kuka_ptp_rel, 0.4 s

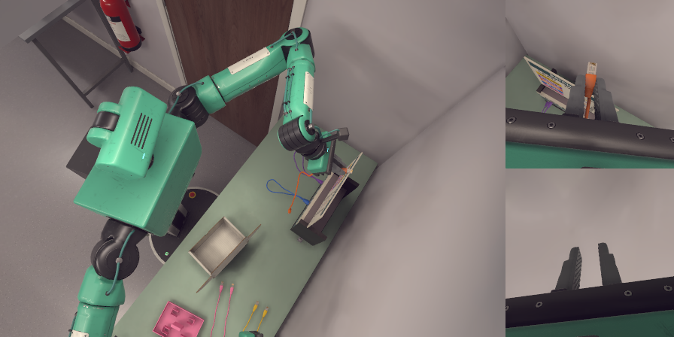R joints 57 81 -42 132 52 -47 46, 581 -326 578, 90 28 -32, -29 96 0, 23. L joints 110 45 -80 122 66 -94 -103, 588 182 631, 75 6 -66, 8 -100 0, 12. Torso joints 838. Base. Camera 411 -190 1396, -8 35 -93, 95 32 4

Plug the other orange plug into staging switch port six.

L: PTP_REL {A1 0.30, A2 -9.93, A3 -1.96, A4 -2.61, A5 -1.40, A6 -2.29, A7 6.89}
L: GRIP(0.0)
